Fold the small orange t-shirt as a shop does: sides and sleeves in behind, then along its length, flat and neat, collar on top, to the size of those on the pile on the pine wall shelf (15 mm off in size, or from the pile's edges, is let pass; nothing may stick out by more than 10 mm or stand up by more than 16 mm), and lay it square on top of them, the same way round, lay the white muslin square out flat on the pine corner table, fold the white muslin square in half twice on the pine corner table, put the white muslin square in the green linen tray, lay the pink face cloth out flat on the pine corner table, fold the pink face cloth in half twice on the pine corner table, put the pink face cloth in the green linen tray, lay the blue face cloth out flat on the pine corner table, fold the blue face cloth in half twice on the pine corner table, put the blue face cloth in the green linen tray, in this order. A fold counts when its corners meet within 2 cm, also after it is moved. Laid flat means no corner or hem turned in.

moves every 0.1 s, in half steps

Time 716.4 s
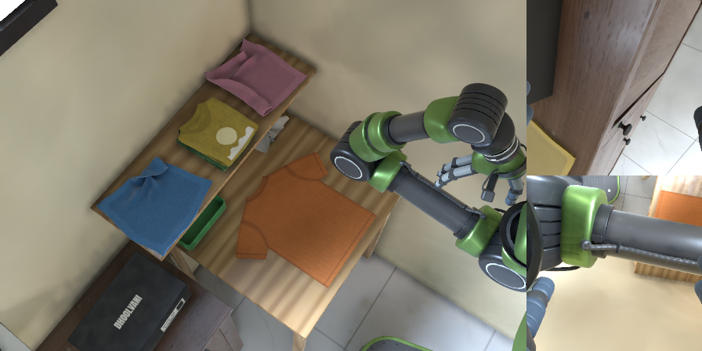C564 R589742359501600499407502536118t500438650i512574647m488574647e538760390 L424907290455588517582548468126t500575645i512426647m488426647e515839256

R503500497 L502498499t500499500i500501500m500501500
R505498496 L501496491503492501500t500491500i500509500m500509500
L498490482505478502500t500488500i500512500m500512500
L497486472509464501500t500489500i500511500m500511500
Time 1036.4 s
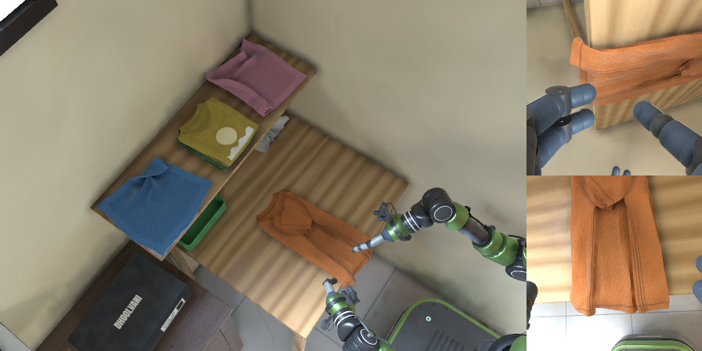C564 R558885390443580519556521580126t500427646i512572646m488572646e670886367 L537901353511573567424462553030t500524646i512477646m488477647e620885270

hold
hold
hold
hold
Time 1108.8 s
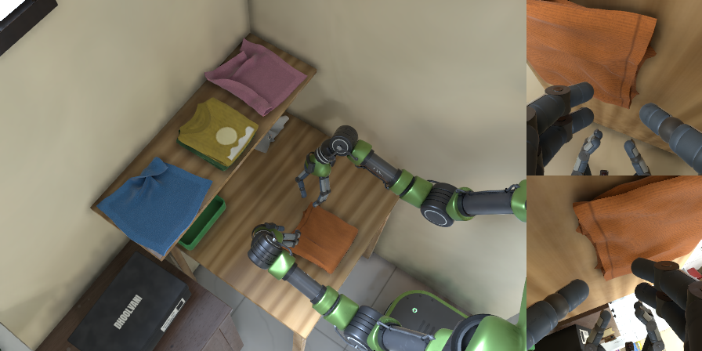C564 R518905427484574435577469445036t500471641i512523649m488525649e612871406 L499905398556574536423531555037t500529642i512475649m488475649e550872317

R492528513486498477500 L481528500482500479500t500498502
R493530511487500479500t500503502i500500499m500499499 L485530501485500480500t500497501i500501499
R496532506487500481500m500499499 L491532499485500482500t500498501i500501499
R499534503489500480500t500502501i500499499 L496534499488500483500t500498501m500501500
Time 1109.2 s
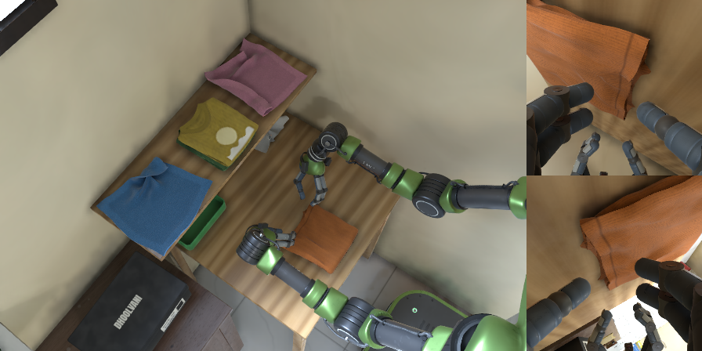C564 R517910429493570429573455448035t500473643i512525648m488525648e606865410 L496910398564570530427545552034t500526644i512475648m488475648e544867321

R500532500490500482500t500502501m500499499 L499534498488500483500
R502530499492500488500 L502530499
R504524499496500493500 L502524499494500494500t500499500i500501500m500501499
R504522499t500501501 L504520499497500497500
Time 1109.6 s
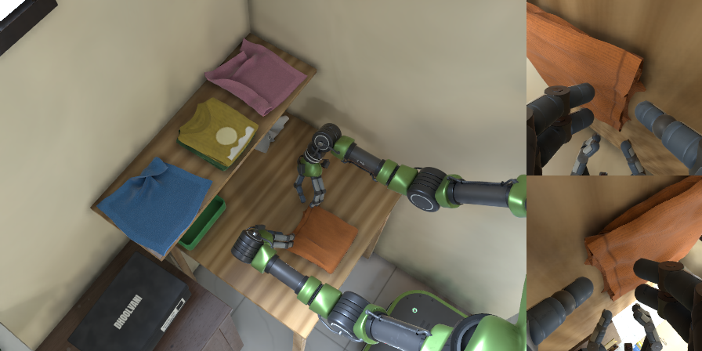C564 R517915429498567426569447451032t500475644i512524647m488524647e602861413 L496915398570567526431553550032t500525645i512476647m488476648e540863323

R504518499499500498500 L503520497t500499501
R503518497499500498500t500501501i500499500m500499500 L505520496497500499500
R505518496 L505520496
R508514493499500498500 L509512495
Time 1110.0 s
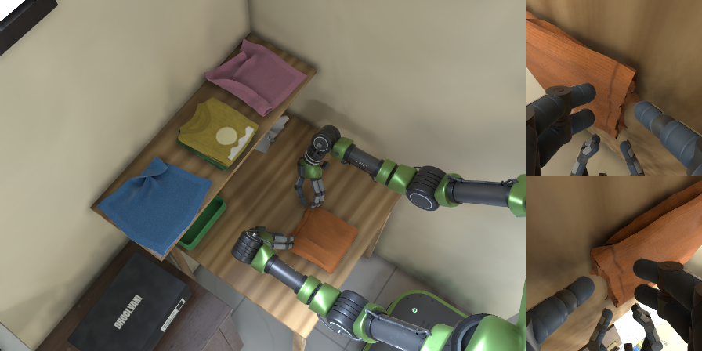C564 R517918429499566425569446451031t500475645i512524647m488523647e601860413 L496918397570566525431554549030t500525646i512477647m488477647e539862324

R514508491 L512506492
R517502488 L517502488
R519498487 L518500485
R518498485 L518498485
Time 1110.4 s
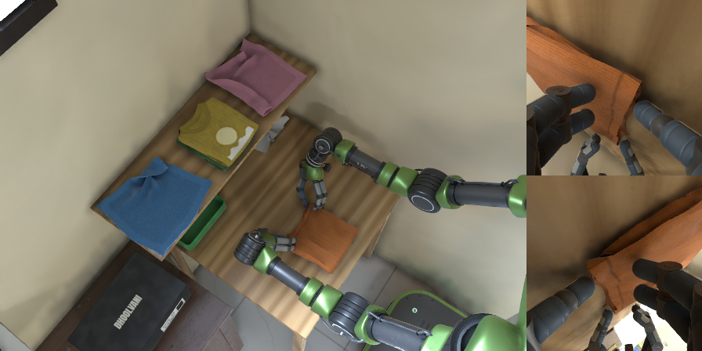C564 R519919427499566425568446451030t500476645i512523647m488523647e603863412 L498920396570567525431554549030t500524646i512477647m488477647e541864323

R518498485 L519498487
R518500485 L519498487
R519498487 L519498487
R521500487 L519500487
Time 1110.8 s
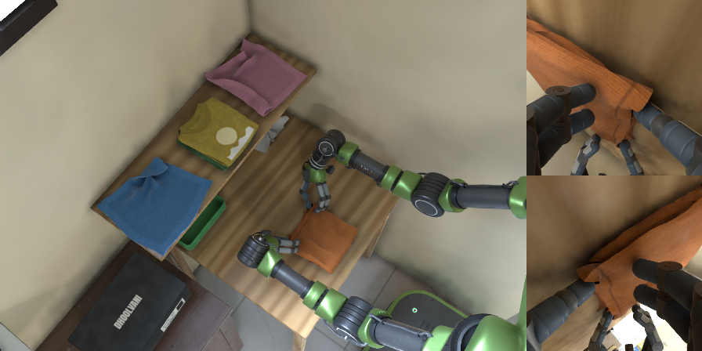C564 R522920425499566425568446451030t500476645i512523647m488523647e606866410 L501920394570567525431554549030t500524646i512477647m488477647e544867321

R519498487 L519498487
L513498489
hold
hold
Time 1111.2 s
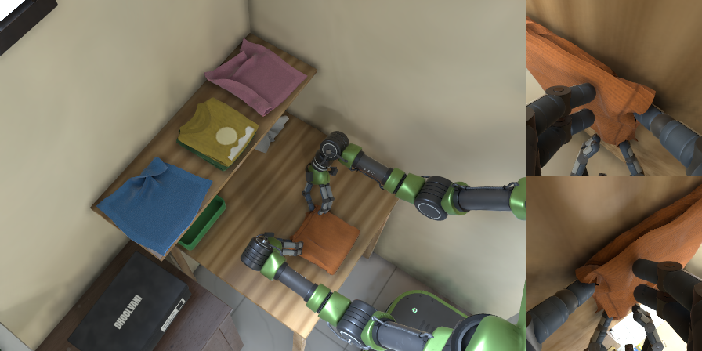C564 R524919424499566425568446451030t500476645i512523647m488523647e608868408 L503920393570567525431554549030t500524646i512477647m488477647e546869319

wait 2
R504498499
Rt500504500i500494500m500495500 L502498499t500494500i500506500m500505500
R502500499 L500500500
R500502500t500504500i500494500m500494500 L501502502t500494500i500506500m500505500
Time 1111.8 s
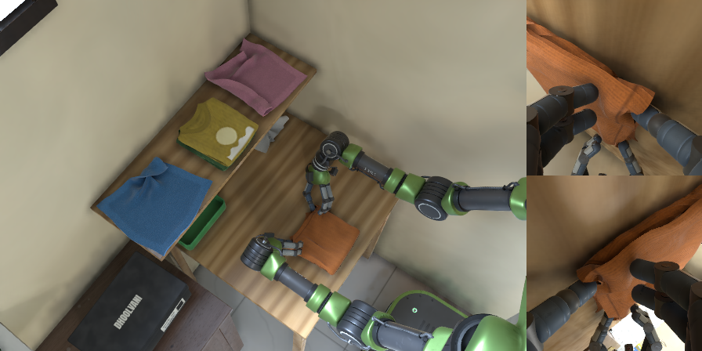C564 R524919424499566425568446451025t500478645i512520647m488520647e608868408 L503920393570566525431554549023t500521646i512480647m488480647e546869319

R498502501t500504500i500494499m500494499 L499502503t500494500i500506500m500505500
R498502501t500504501i500494500m500494500 L499502503t500494500i500506500m500505500
R498502501t500504500i500494500m500495500 L496502501t500494500i500506500m500505500
R498502501t500505500i500495500m500495500 L498502501t500494500i500506500m500505500
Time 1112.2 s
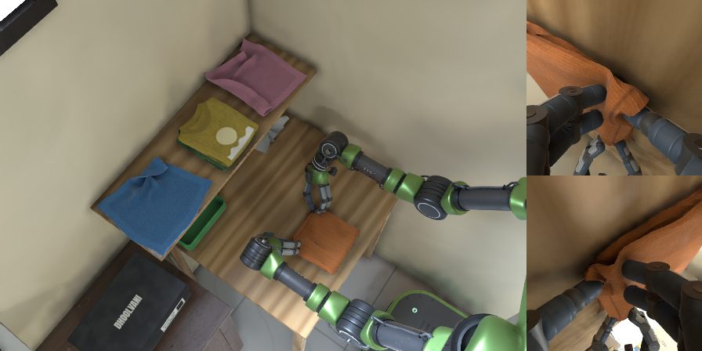C564 R523920424499566425568446451014t500482646i512514647m488514647e608867409 L503921393570566525432554549011t500514646i512486647m488485647e546868320

R498502501t500506500i500494500m500495500 L498502501t500494500i500507500m500505500
R498502501i500494500m500495500 L498502501t500494499i500507499m500505500
R498502501t500505500i500494499m500495500 L498502501t500493499i500508499m500506500
R498502501t500506500i500493499m500495500 L498502501t500493499i500508498m500506499
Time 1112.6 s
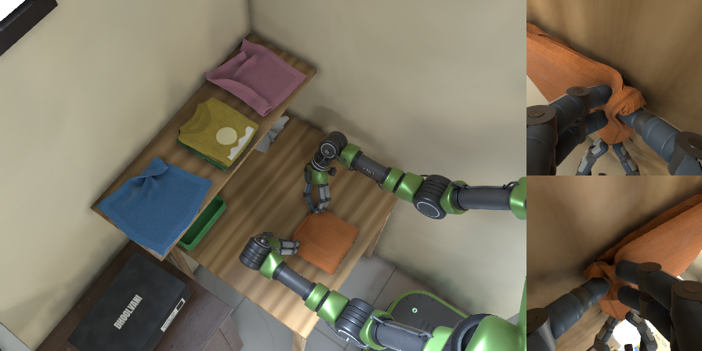C564 R523921425499566425568446451004t500488646i512509648m488509647e607867409 L502921393570566525431554549003t500510646i512490648m488489647e545868320

R499502503t500506500i500493499m500495500 L499502503t500498499i500508499m500507499
Rt500506500m500495500 L499502503i500504498m500508499
Rt500507499i500493499m500494500
Rt500504498i500495498m500498499 L500500500m500508499
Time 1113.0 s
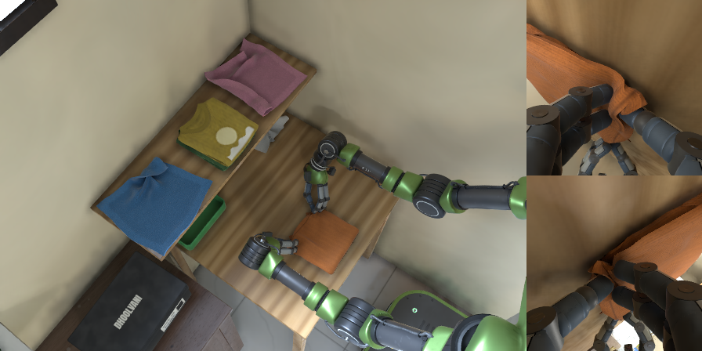C564 R523921425500566425568446451000t500491647i512507649m488504647e606866410 L502922394570566525432554549003t500511647i512491648m488492648e544867320

Rt500515492i500485493m500490495 Lt500491496i500510496m500507496
Rt500526484i500476487m500481489 Lt500479490i500519492m500516492
Rt500533477i500469482m500476485 Lt500469482i500528486m500524486
Rt500531479 Lt500467478i500530483m500526484
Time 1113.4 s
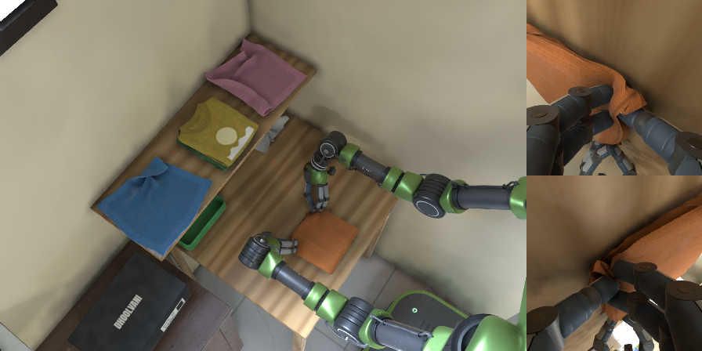C564 R523921425499566425568446451000t500496644i512507648m488499645e606866410 L502922394570566525431554549001t500510646i512491648m488493648e544867320

Rm500480487
Rt500528481i500470483 Lt500468479i500529484
Rm500481488 Lm500526485
hold
R501494497 L501494497
R503484497501500502500 L505484496503500501500
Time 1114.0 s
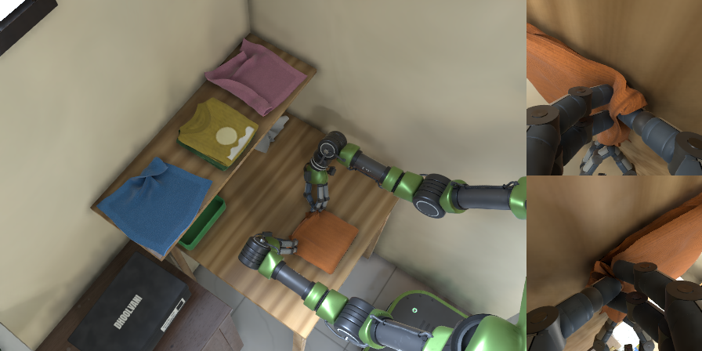C564 R522921425499566425568446451000t500497644i512507648m488498644e606866410 L501921394570566525431554549000t500510646i512492648m488494647e544867320

R507476496501500504500 L507476496
R508470493502500506500 L509470495505498502500
R508468493 L509466495
R507466496502502506500 L508466493505498502500
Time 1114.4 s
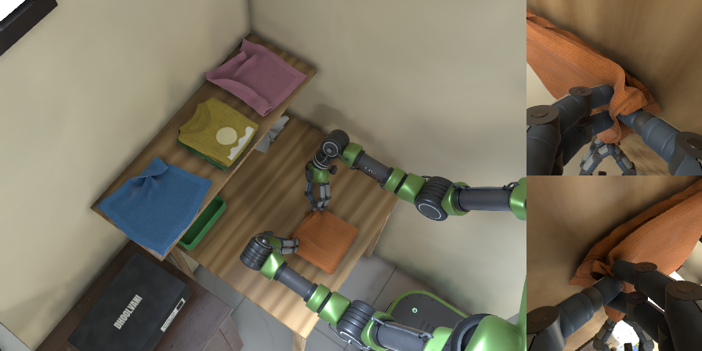C564 R523917424498567426570448451000t500497644i512507648m488498644e608868408 L502917393569567527430552549000t500510646i512492648m488494647e546869319

R507466496 L507466496505500502500
R507466496501502504500 L507466496
R507472496501500504500 L505472496503500503500
R505480496 L505480496
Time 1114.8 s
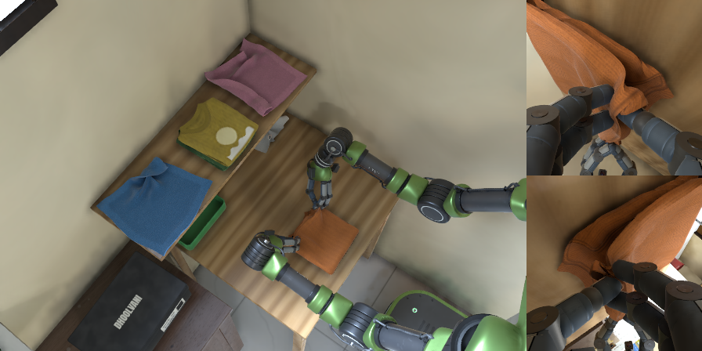C564 R524912424496568426570450450000t500497644i512507648m488498644e610869407 L503912393568567529430550550000t500510646i512492648m488494647e548870318

hold
hold
hold
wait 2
R510488492500502506500 L511488496505500502500
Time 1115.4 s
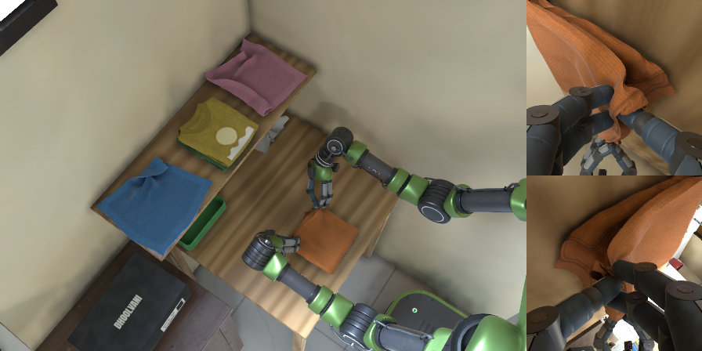C564 R524911424496568426571450450000t500497644i512507648m488498644e611870407 L503912393568567529429550550000t500510646i512492648m488494647e548871317

R516478484502502512500 L521476493508498506500
R524470477505502515500 L530468490513498508500
R525466475506502517500 L534464488514498510500
R527466474506502517500 L536464488515498512500
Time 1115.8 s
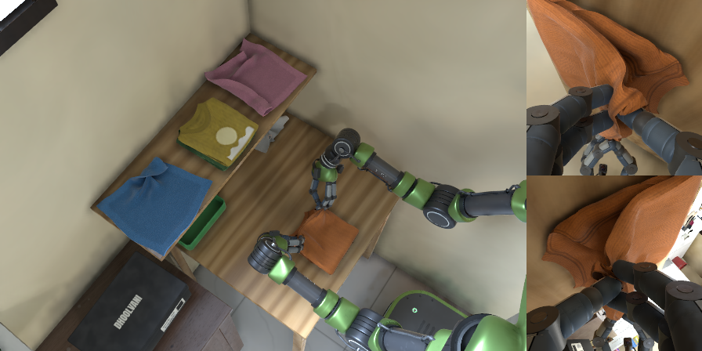C564 R527908421490569428573456448000t500497644i512507648m488498644e616874403 L507908392565568533427544552000t500510646i512492648m488494647e553874314

R528466476506502517500 L534464488515498512500
R530466477506502517500 L535466486515498512500
R530466477508502516500 L534466482513498514500
R531466475510500518500 L535468480513500514500
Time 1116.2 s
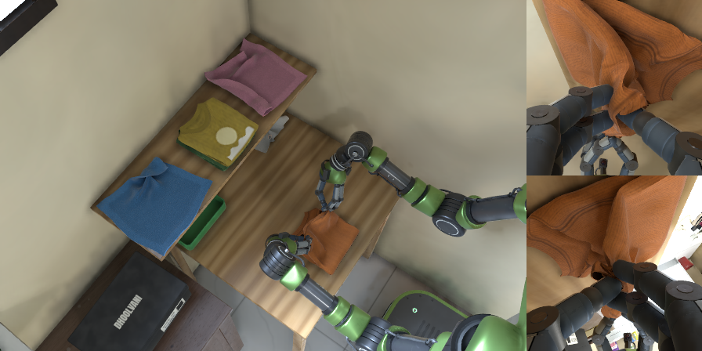C564 R531903418483570431576465446000t500497644i512507648m488498644e623878399 L512903390560570539424535554000t500510646i512492648m488494647e560879309

R533468474510500518500 L535468478514500516500
R533470474512500517500 L534470476514500516500
R534472476512500517500 L534472476512500517500
R534474476512500517500 L534474476512500517500
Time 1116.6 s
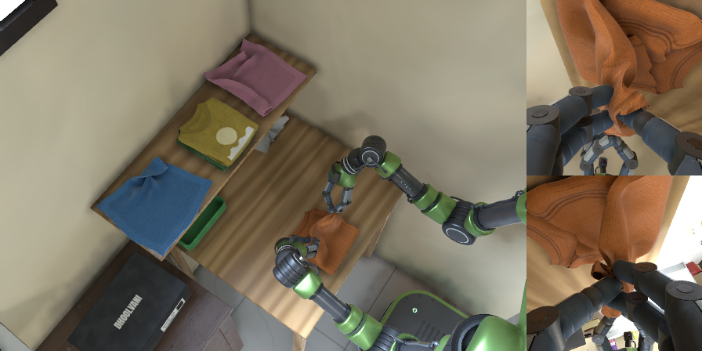C564 R535898414476572435579476443000t500497644i512507648m488498644e630882394 L517898387553572544421524556000t500510646i512492648m488494647e567882304

R536478475512498517500 L536478475512500517500
R538482474512498517500 L536482475512500517500
R537484473512500517500 L537484473512500517500
R537486473510500518500 L537484473512500517500
